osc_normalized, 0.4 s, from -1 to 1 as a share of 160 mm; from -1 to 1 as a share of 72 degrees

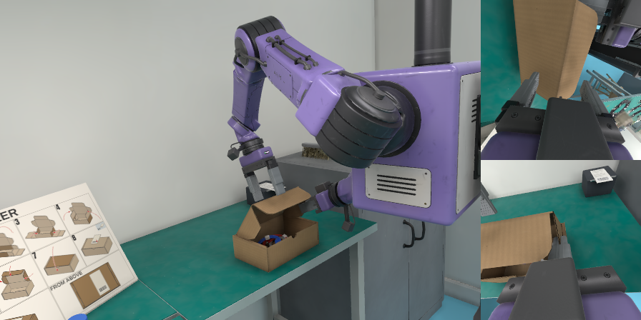R 436 -106 113, 89 -4 -44, -4 -100 1, 2. L 465 18 187, -36 1 -93, -93 5 36, 84. Base. Camera -206 752 504, 71 -67 -21, -70 -71 -9

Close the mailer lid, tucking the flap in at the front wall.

[-0.006, 0.002, 0.003, 0.000, 0.000, 0.000, 0.62, -0.024, 0.010, -0.119, 0.006, -0.024, 0.002, -0.42, 0.000, 0.000, 0.000]
